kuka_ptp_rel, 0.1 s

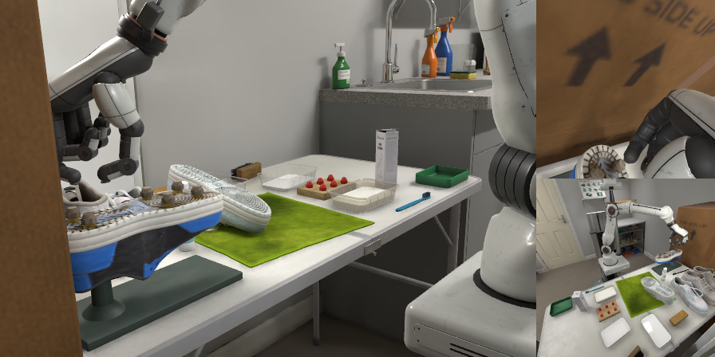R joints -51 12 90 -20 50 0, 466 514 902, -2 0 -100, 74 67 -2, 9, tips 25 45 155, 25 89 157, 9 62 105, -14 57 94, -31 55 85. Torso joints 282. Base. Camera -164 844 1072, 66 -71 -24, -73 -68 -3

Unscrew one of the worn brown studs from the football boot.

PTP_REL {A1 -0.47, A2 0.05, A3 0.13, A4 -1.34, A5 0.16, A6 2.11}
